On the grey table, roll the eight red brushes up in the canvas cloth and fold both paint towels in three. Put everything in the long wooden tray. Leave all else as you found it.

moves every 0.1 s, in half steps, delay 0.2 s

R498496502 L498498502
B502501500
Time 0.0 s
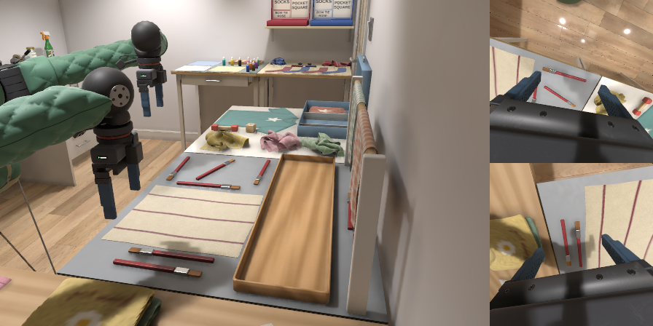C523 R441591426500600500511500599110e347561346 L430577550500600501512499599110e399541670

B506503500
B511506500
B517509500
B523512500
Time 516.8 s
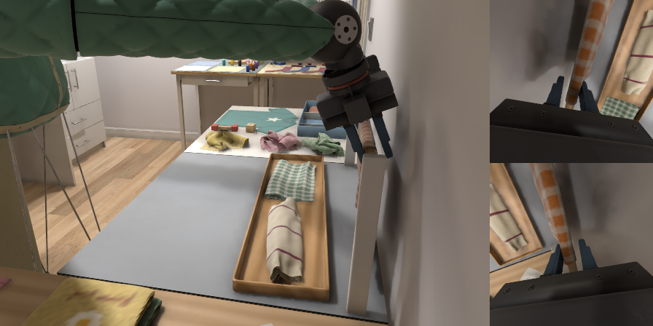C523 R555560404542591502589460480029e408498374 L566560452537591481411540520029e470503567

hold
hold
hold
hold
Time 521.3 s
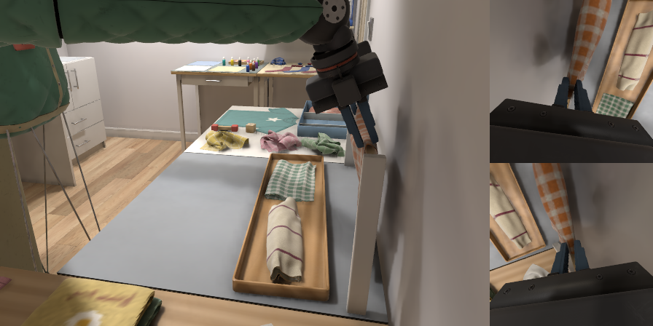C523 R551553405542591502589459480011e404496371 L561553453537591481411540520010e471498572

R494490504498500500507 L494492504
R496492504498500500507
R498496502500500500507 L496496502
R498496502500500500507
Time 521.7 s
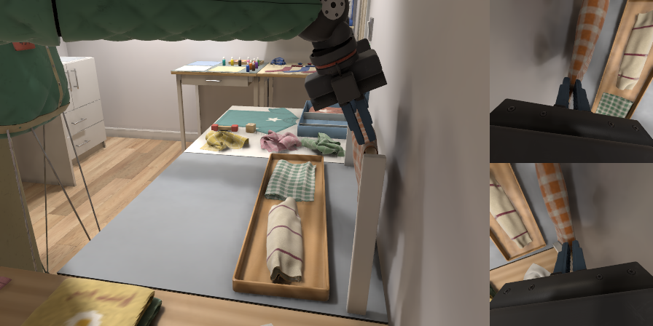C523 R550552405542591501589459480005e403495371 L561552454537591481411541520009e471498572

R496496504500500500507 L496496504
R496496504500500500507
R496496502500500500490
R498494502
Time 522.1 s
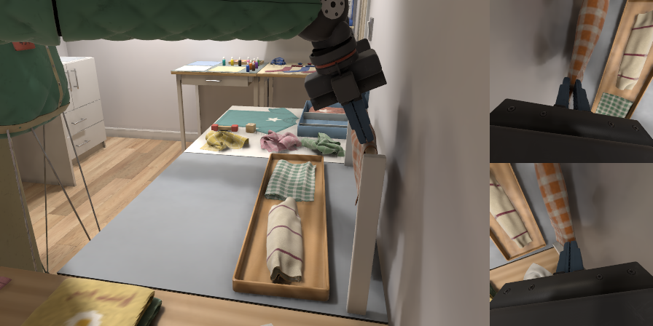C523 R550552405542591501589459480000e403495371 L561553454537591481411540520009e471498573

hold
R498496504
hold
hold
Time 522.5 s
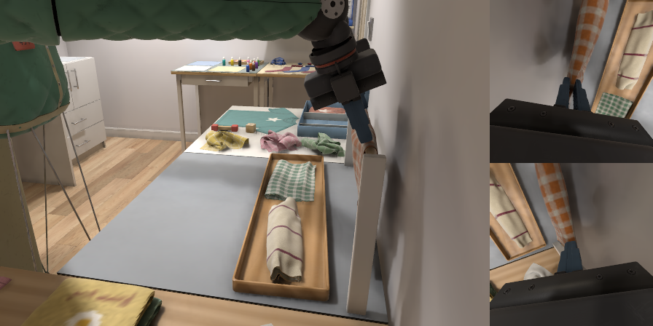C523 R550552405542591501589459480000e403495371 L561552454537591481411540520009e471498573

hold
hold
hold
hold
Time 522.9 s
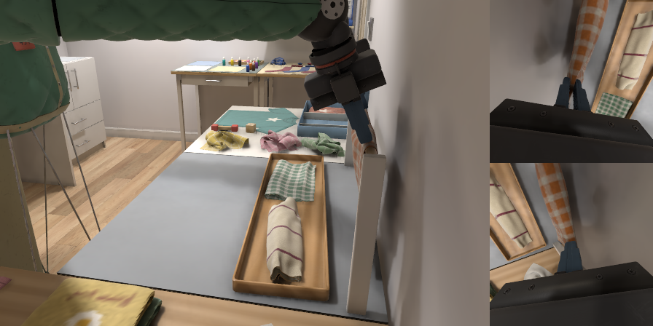C523 R550552405542591501589459480000e403496371 L561552454537591481411540520009e471498573

hold
hold
hold
hold
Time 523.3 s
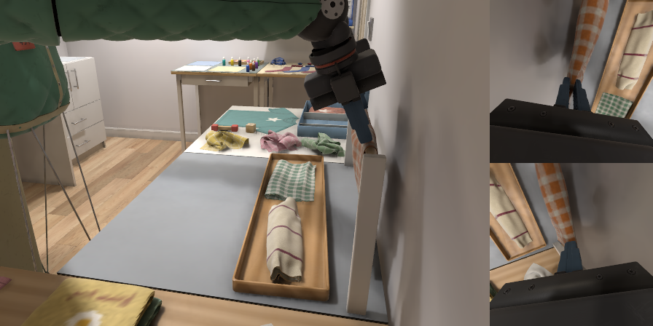C523 R550552405542591501589459480000e403496371 L561552454537591481411540520009e471498573

hold
hold
L498496502500500500495
L498496502500500500495
L496496502500498500495
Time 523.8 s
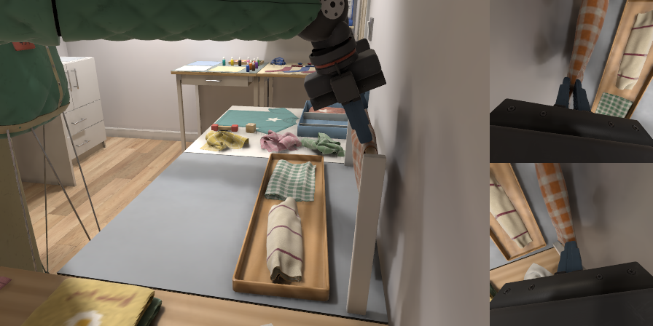C523 R550552405542591501589459480000e403495371 L561552454537591481411540520009e471498572

hold
hold
hold
hold
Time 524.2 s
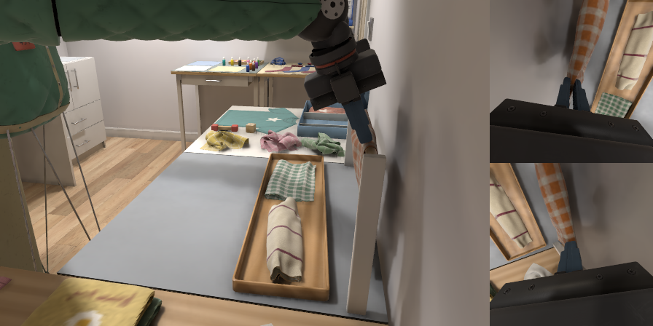C523 R550552405542591501589459480000e403496371 L561552453537591481411540520008e471498572

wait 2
R498494502500500500510
R498494502500500500525
R496492504
R496492504500500500529
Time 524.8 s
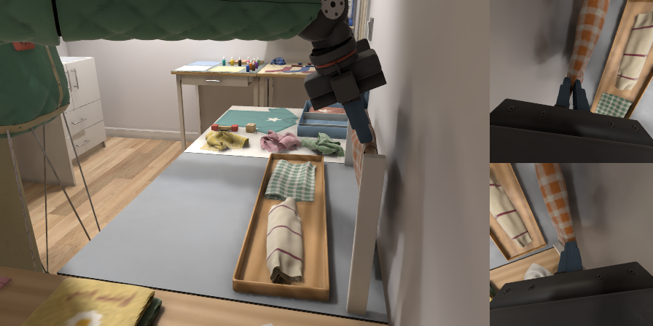C523 R550552405542591501589459480005e403495371 L561552453537591481411540520008e471498572

hold
hold
R498498502
R500502502
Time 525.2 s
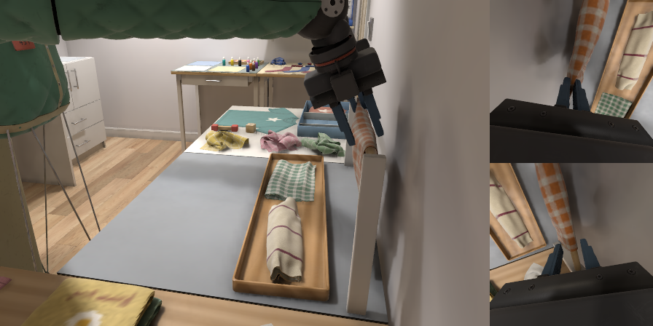C523 R550552405542591502589459480034e403495371 L561552453537591481411540520008e471498572

R502508502
R506512502
R508516500
R508518500
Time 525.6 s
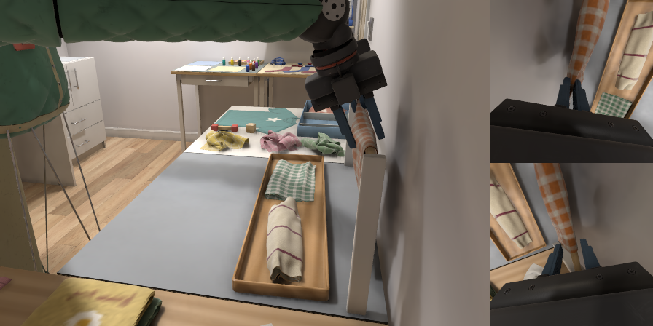C523 R551554405542591502589459480034e404496371 L561552453537591481411540520008e471498572

R506518500
R506516500
R504510502
R502506502
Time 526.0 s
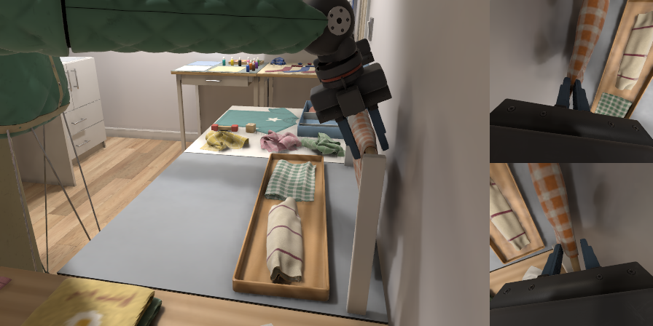C523 R553558405542591502589459480034e406498372 L561553453537591481411540520008e471498572

hold
hold
hold
hold
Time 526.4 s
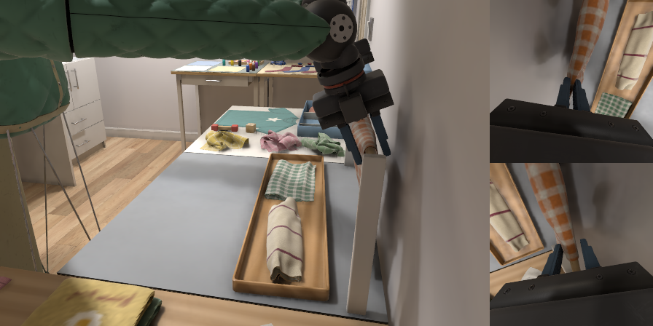C523 R553560404542591502589459480034e406499372 L561552453537591481411540520008e471498572

hold
hold
R498494504
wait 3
R496496502500500500497
hold
hold
R498496504500500500497
R498496504500500500497
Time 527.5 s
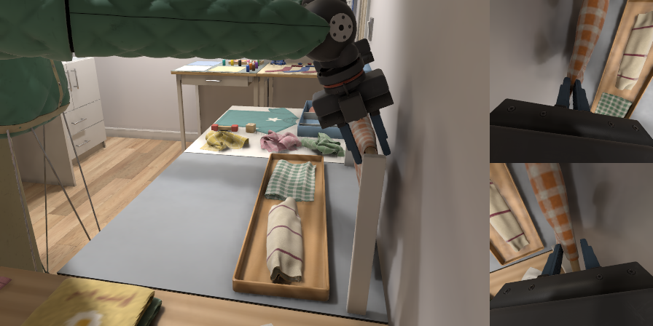C523 R553559405542591502589459480031e406499372 L561552453537591481411540520008e471498572

hold
R498494502498500500497
hold
R498496502500500500497
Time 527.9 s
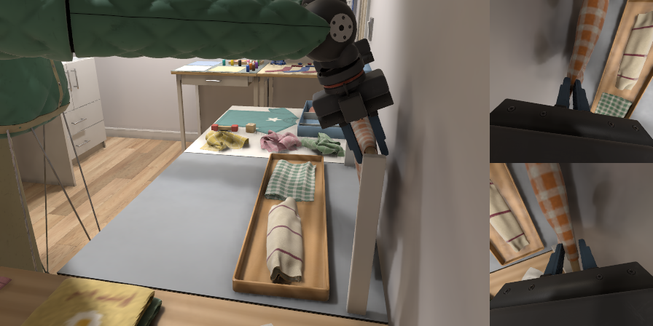C523 R553560405542591502589459480025e406499373 L561552453537591481411540520008e471498572

hold
R496496502500500500497
hold
R498494504500500500497
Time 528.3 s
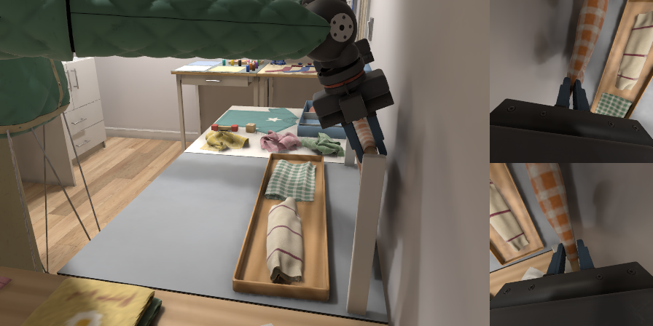C523 R553560404542591502589459480020e406499373 L561552453537591481411540520008e471498572

R498496504
R498496504500500500497
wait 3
R496494504
R496492504
R494488504
R492484504
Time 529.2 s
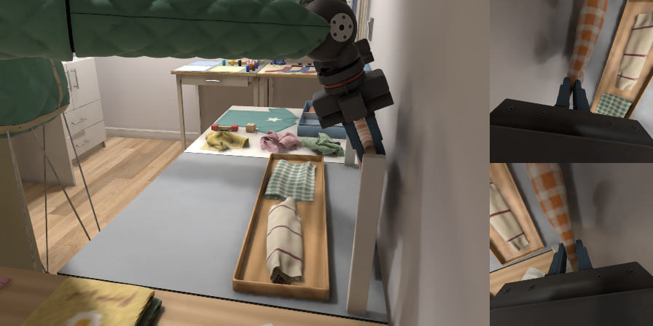C523 R553560405542591502589460480019e406499373 L561553453537591481411540520008e471498572

R492482504 L496494504
R492482504
R492482504
R492482504
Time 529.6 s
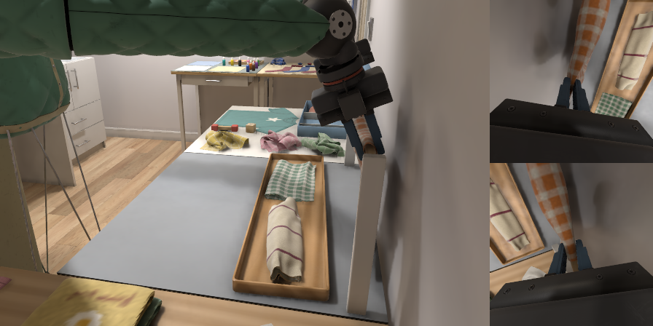C523 R553558405542591502589460480019e406498372 L561552454537591481411540520008e471498573

R492484504
R494486504
R494486504
R494486504
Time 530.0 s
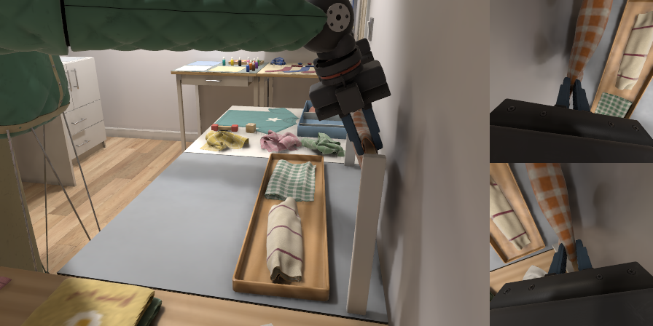C523 R552556405542591502589460480019e405497372 L561552454537591481411540520008e471498572

R494486502
R494490502500500500497
R496492502500500500497
R496492502
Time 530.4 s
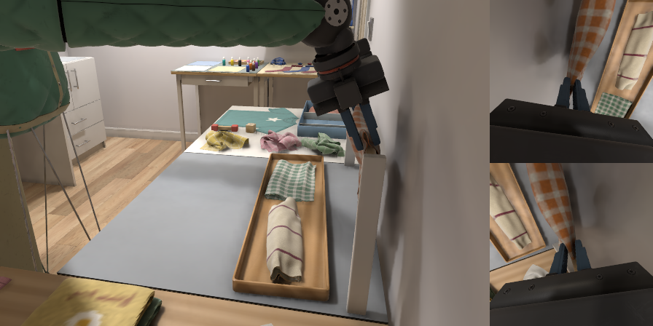C523 R551554405542591502589459480016e404497371 L561552454537591481411540520008e471498572

R496492502500500500497
R494490502
R494490504498500500497
R494488504
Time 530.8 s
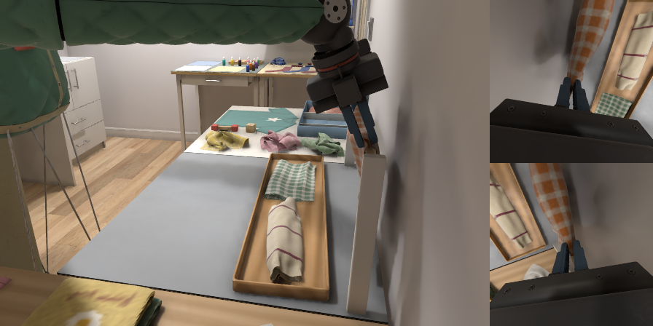C523 R551553405542591502589460480010e404497371 L561553453537591481411540520008e471498572

R494486504
R494486504
R492486504
R492486504
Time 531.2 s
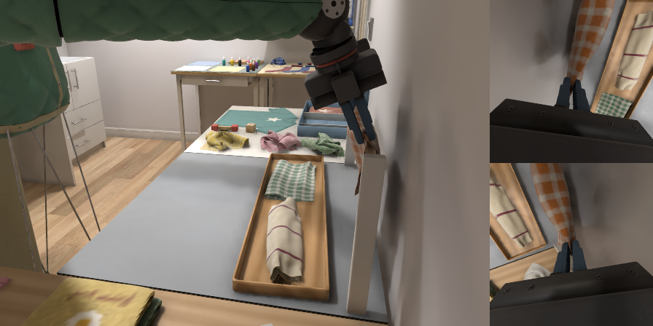C523 R550551405542591501589459480007e403496371 L561552454537591481411540520008e471498572

R494488504
hold
hold
hold
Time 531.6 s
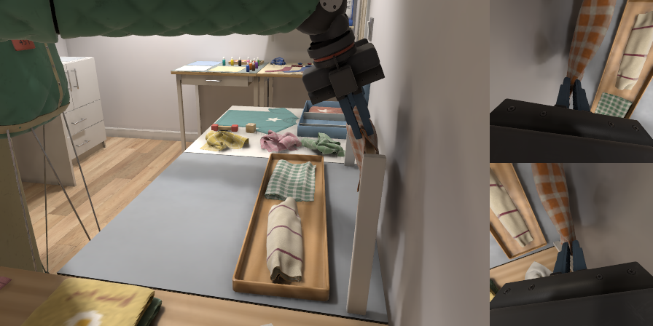C523 R549550406542591501589459480007e403495370 L561552454537591481411540520008e471498572

hold
hold
hold
hold
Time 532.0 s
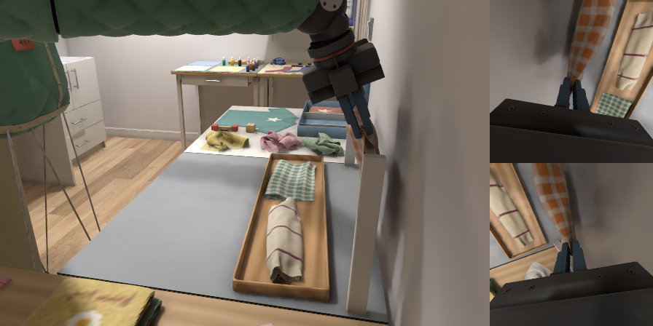C523 R549550406542591501589460480007e403495370 L561552454537591481411540520008e471498572

hold
hold
R496486502 L494486504
R492476504 L490472504
